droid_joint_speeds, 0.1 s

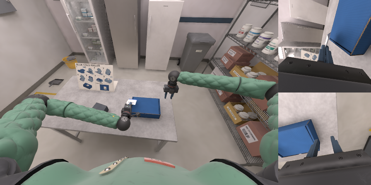R joints 71 55 -93 112 81 -82 64, 645 -258 166, -17 1 -99, -9 -100 0, 40. L joints 59 42 -110 133 -26 -88 11, 567 68 176, 93 -14 -35, -34 5 -94, 0. Torso joints 856. Base. Head 0 49. Camera 142 -1 812, 65 0 -76, 0 -100 0

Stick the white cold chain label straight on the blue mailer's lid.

[0.01, 0.01, 0.01, 0.01, 0.01, -0.01, 0.00, 0.64, -0.04, -0.58, 0.20, -0.27, 0.24, -0.36, -0.13, 1.00, -0.011, 0.000, 0.000, 0.00, 0.00, 0.00]
